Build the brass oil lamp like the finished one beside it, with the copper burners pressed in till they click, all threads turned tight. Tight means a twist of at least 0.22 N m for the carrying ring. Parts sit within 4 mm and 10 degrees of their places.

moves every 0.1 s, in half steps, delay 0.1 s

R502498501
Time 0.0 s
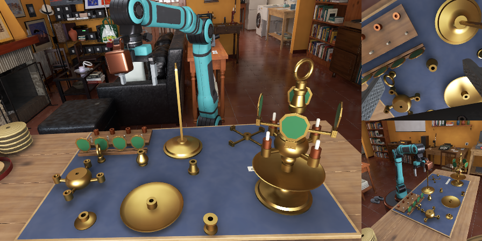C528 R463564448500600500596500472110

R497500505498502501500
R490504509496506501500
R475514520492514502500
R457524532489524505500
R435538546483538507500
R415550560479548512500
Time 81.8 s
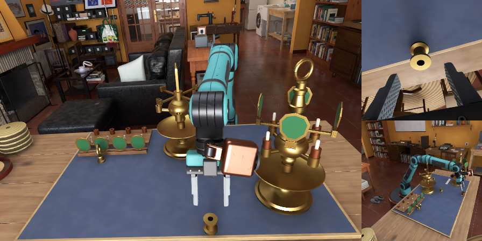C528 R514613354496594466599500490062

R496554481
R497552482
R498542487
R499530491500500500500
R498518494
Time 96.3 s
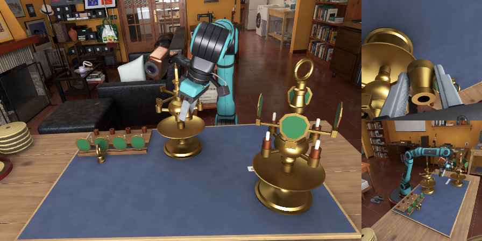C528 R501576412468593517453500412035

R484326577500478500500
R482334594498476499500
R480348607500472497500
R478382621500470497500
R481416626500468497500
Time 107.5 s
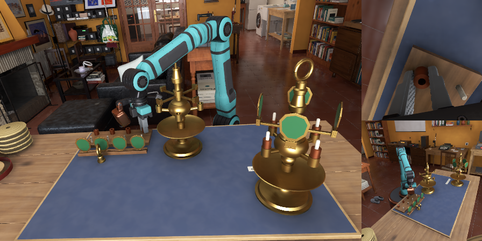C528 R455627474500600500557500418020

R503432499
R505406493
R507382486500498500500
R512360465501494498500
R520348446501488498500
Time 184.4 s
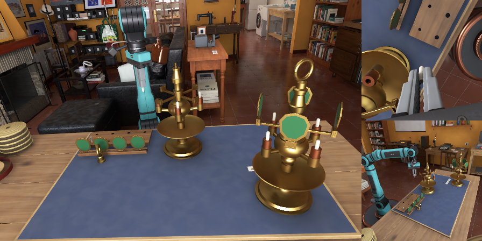C528 R465570464499600500440500580007

R644462502501472498500
R627494499500476497500
R600530497500482497500
R574554498500486497500
R545560499
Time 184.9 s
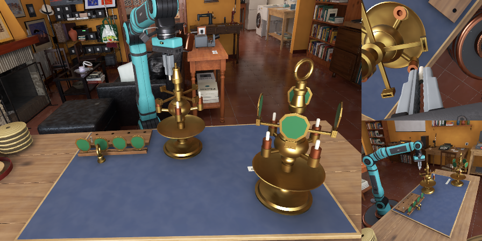C528 R491563464499600500427499568007

R523552501
R510534502
hold
R500506503
hold
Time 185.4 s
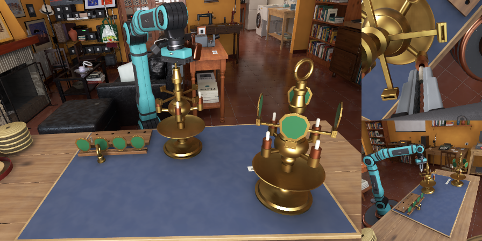C528 R497572464500600500424500565007

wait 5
R497496503
hold
hold
R498500504
R501506504498500501500
R501510504
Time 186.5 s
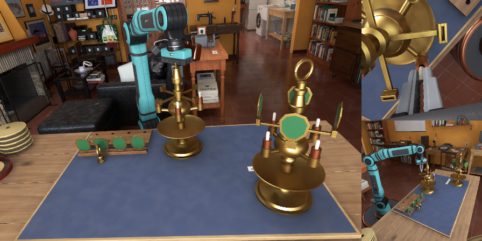C528 R497573464500600500424500565007

R500512503
R498514504
R497518503
R498520504
R498520501
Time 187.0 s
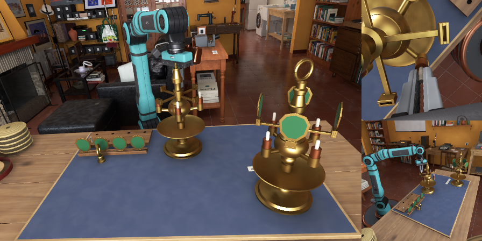C528 R497575464499600499424500565007

R500514503
hold
R498502504
hold
hold
R497498503500500500513
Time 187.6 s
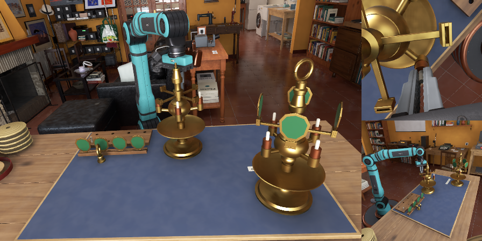C528 R497578464499600499424500565007

hold
hold
hold
hold
hold
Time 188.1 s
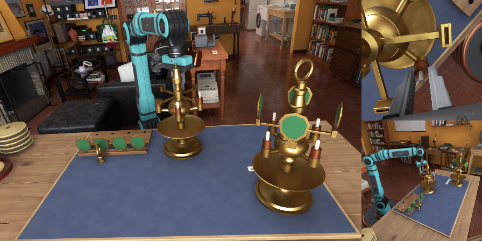C528 R497578464499600500424500565020

hold
R500486503
R498472501500500500508
R494448502500502500500
R483430502500504500500
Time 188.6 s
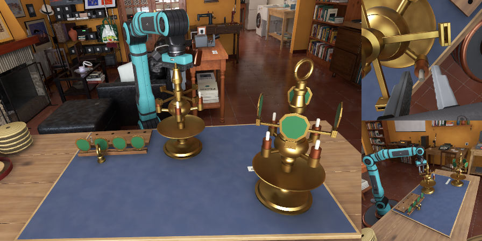C528 R497577464499600500424500565028

R453424501500514500500
R415430500500524500500
R375448499500536500500
R344470499500544500500
R329498500500548500500
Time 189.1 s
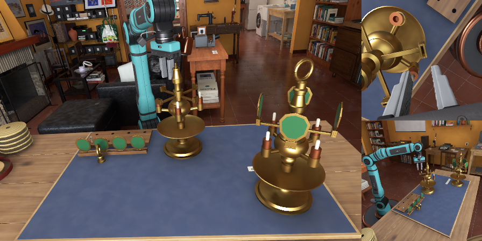C528 R484565463500600500433500574028

R323526499500552500500
R324550498499552502500
R328568500499552502500
R334582502499550502500
R338592501499548502500
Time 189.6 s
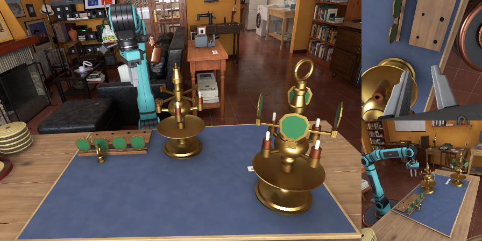C528 R453571462500600500460500592028

R343598500499546502500
R344604500499542502500
R350608498499540502500
R354614497500536502500
R361620495500534502500
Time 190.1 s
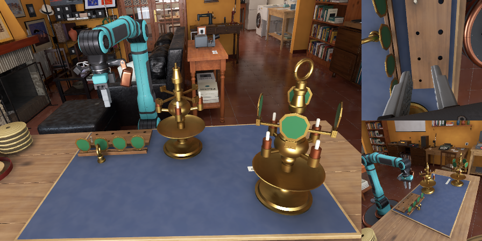C528 R424590462500600500488500599028

R370624495500528500500
R392622496500522500500
R418614498500516500500
R448592500
R472568501500506502500
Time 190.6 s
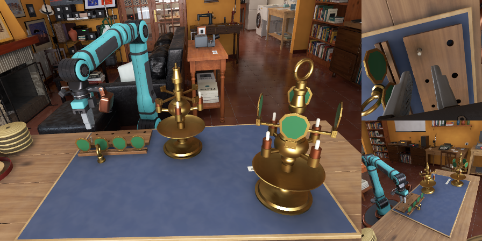C528 R403612461500600500504499600028

R486538503
hold
hold
hold
hold
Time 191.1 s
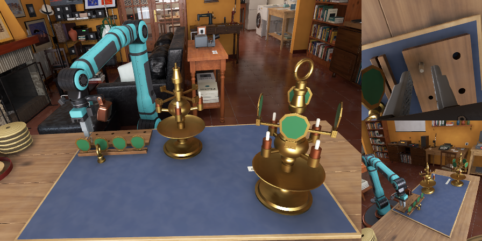C528 R400618461500600500506500600028

hold
hold
R502500500
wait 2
R502508500
R502516502
R504530502
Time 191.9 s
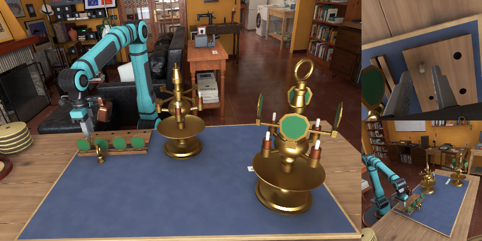C528 R400619460500600500506500600028

R504538502
R502538500
R502530500
hold
R502508502
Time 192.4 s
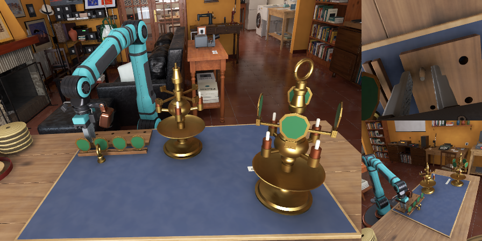C528 R400626460500600501506500600028

hold
R500500502500500498479
hold
hold
hold
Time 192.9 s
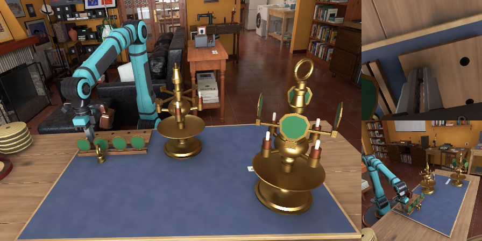C528 R401627460500600501506499600007

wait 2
R500486502
R502472502
R504452502498504500500
R510434499498510500500
R526410492498526500500
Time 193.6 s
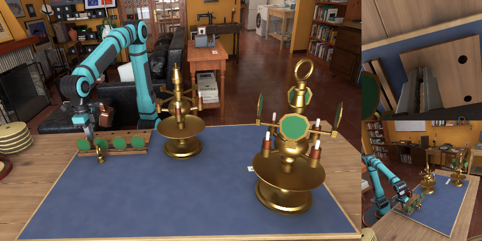C528 R401624460500600500506499600007

R543388483500544500500
R562370476500562500500
R577362472500576500500
R588366473500584500500
R595372475500588500500
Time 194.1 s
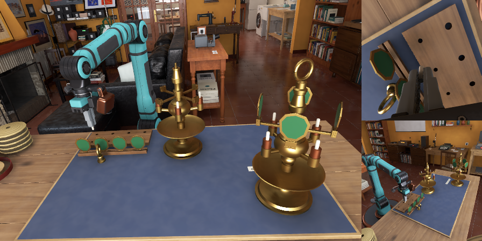C528 R408604457500600500533500594007

R601382479500590500500
R603390483500590500500
R605398487500590500500
R606404489500590500500
R609410491500590500500
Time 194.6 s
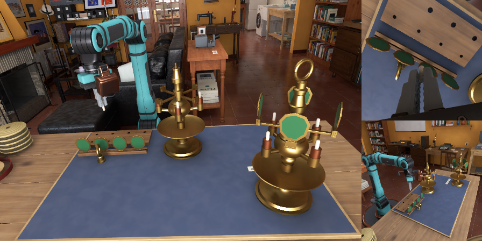C528 R426582453500600500579500561007

R610412492500590500500
R612418492498590499500
R610422492498590499500
R610430491500590498500
R609438491500590498500
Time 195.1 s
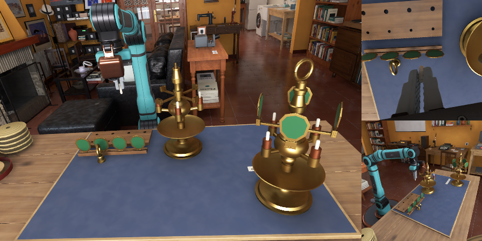C528 R447566451499600500600501508007

R608452490500588498500
R605470488500588498500
R598500486500584500500
R590528482500580500500
R573558484500568500500
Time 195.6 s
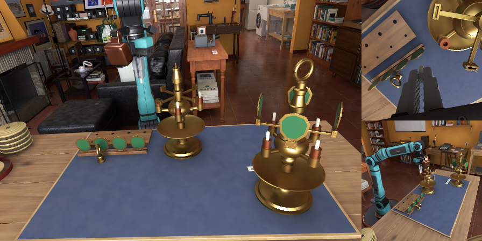C528 R467558448500600500588500453007

R558576485499554498500
R535574492499534498500
R518558499
R507534501
hold
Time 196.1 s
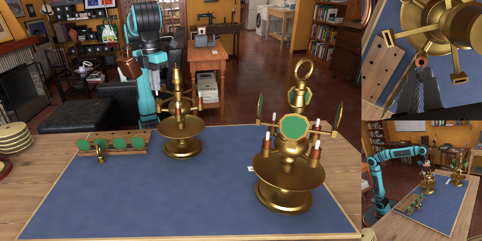C528 R477570445500600500568500426007

hold
R499500501
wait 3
R497498503
R496498504
hold
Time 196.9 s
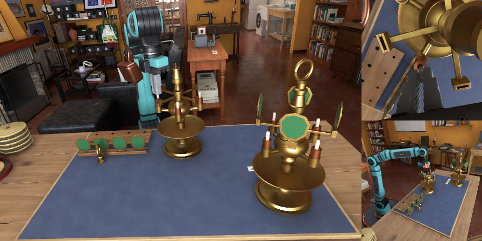C528 R478573445500600500567500426007

hold
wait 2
R497500503
R496502502
R496506502499502501500
R497510503
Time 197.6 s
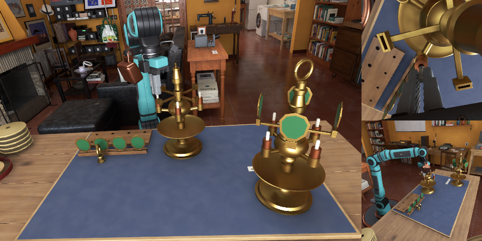C528 R477573445500600500567500426007

R497514503
R499518504500500500500
R497520503
R499520501
R499514501
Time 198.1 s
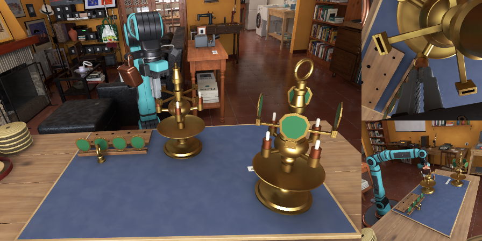C528 R477576445500600500567500425007

hold
hold
hold
hold
R499498504500500500513
hold
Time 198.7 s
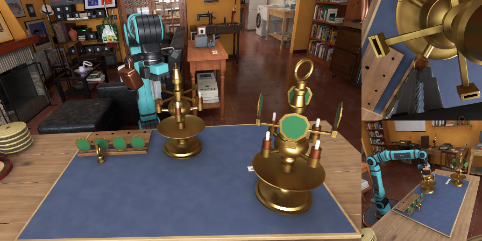C528 R477578445500600500567500426007

hold
hold
R499496501
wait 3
R497486503
R497472503500500500506
R496448502499496501500
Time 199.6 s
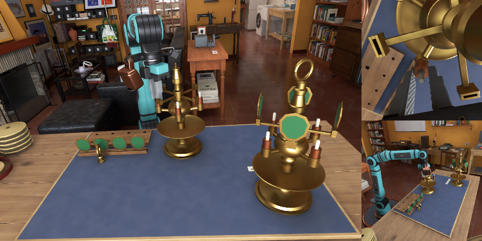C528 R477578445500600500567500426020

R490428499499490501500
R476426494496476502500
R460434490494460503500
R442450485492442506500
R430464480490428507500
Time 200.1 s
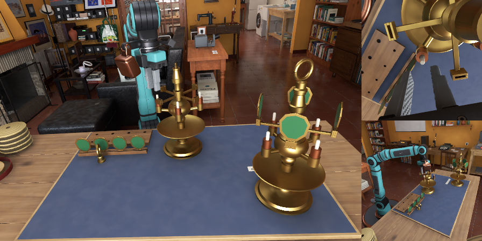C528 R475567444499600499573500432026

R421478478489418506500
R418488477487414506500
R417500477487414505500
R416510480484414504500
R418522484484414502500
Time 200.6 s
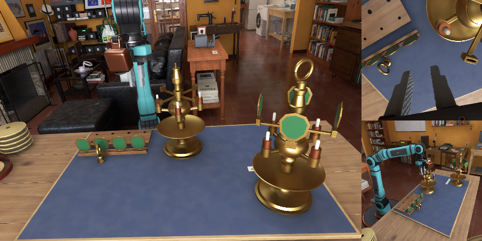C528 R461563440498600491597500476026

R417530487484412500500
R418540492484412498500
R420552495484412497500
R425562499485414495500
R436570502485414493500
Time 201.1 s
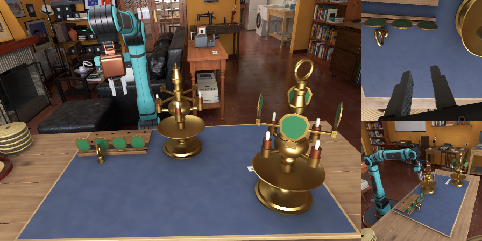C528 R448568437505598483597500526026

R454574505486414491500
R474578508486412489500
R503580510488412486500
R529582514490412485500
R558586517492414484500
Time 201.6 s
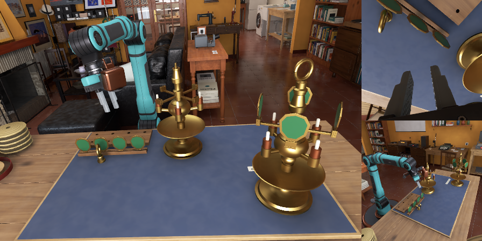C528 R438584437523596481564500577026

R580588520494416483500
R584586521494424483500
R578582520496436484500
R557570514497454488500
R538554510499470492500
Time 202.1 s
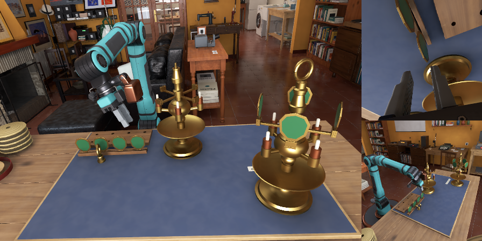C528 R450600440539592493517500599026

R519534506
hold
hold
hold
hold
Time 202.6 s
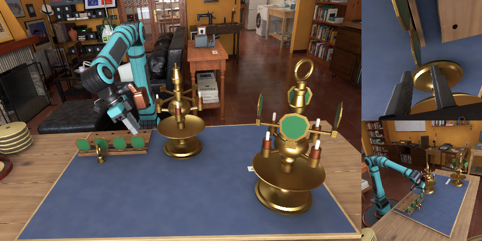C528 R455607441543590498504500600026

R500504502
R500514502
R500528502
R500538502
R500540502
R498538504
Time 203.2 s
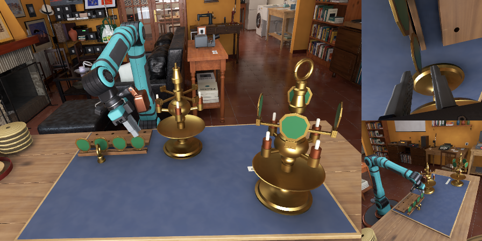C528 R455611441543590498504500600026

R498530504
R498522504
R500512502
R500506502
hold
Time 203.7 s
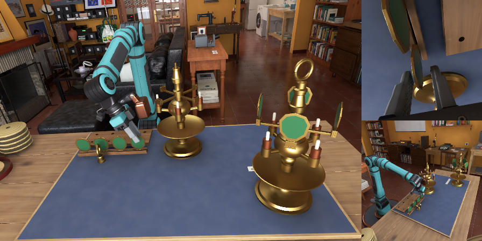C528 R455617441543590498504500600026

R500500502500500500474
hold
hold
hold
hold
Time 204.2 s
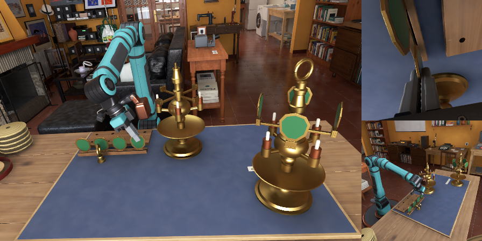C528 R455617441543590498504500600002

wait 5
R500488502
R500474502
R500452502
R498430506500502498500
R495402514500506496500
R491378526500510494500
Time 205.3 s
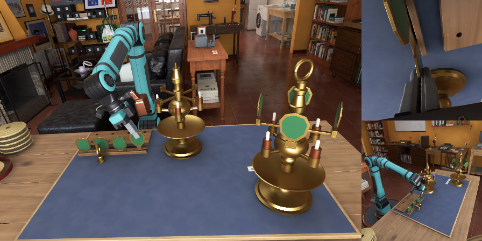C528 R455612441543590499504500600002

R484356549500518490500
R480344567497526486500
R492336577497534486500
R511334575497540490500
R542336562500542498500
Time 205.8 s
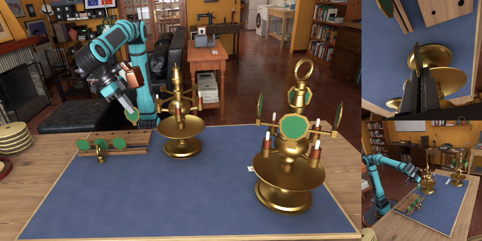C528 R453587450548587492516500599002

R568340551503542505500
R595352538504542507500
R616366527503544509500
R638386519503542507500
R654406510503542505500
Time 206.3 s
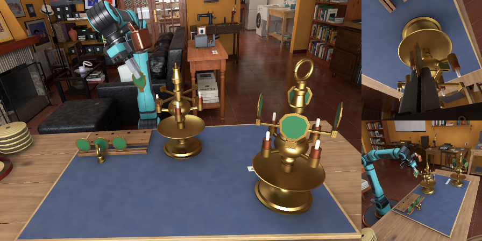C528 R465559459542589481542499591002

R667430504502538504500
R675452500500536500500
R674478496500534500500
R662502496499530498500
R630532497499524498500
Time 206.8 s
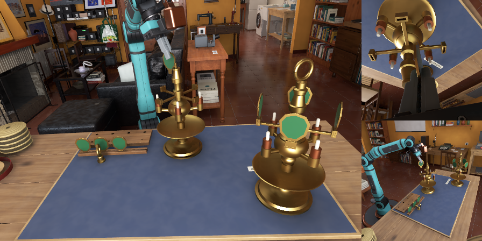C528 R495546459533590473563500577002

R592552498499516499500
R551558501
R524552501
R507534501
R501518504500502500500
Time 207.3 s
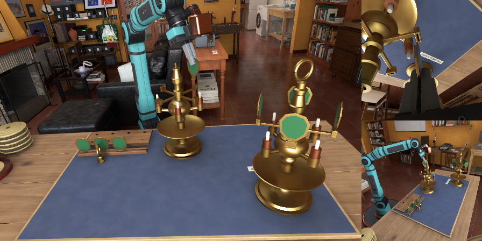C528 R513554458530590469572500570002

R500506503
hold
hold
hold
hold
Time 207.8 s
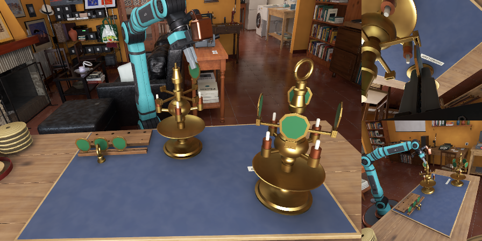C528 R513557458530590469572500569002

hold
R497496503
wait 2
R496502504
R493506504501500501500
R493508504
R496506504
R500504506
R503502506
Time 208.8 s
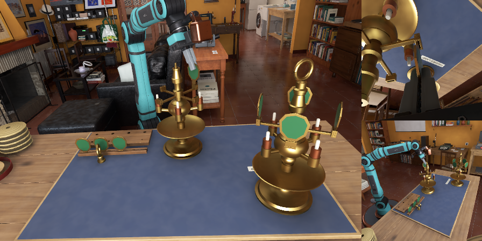C528 R512558458529591469572500569002

R502506504
R499510501
R496514502
R496514502
R497512503
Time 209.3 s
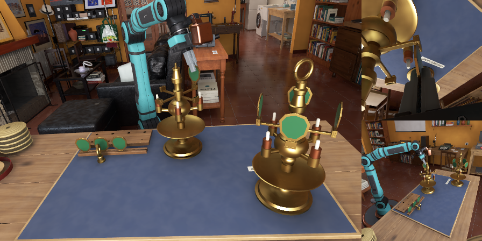C528 R513560459529591470572500569002

hold
hold
hold
hold
R497498503500500500522
hold
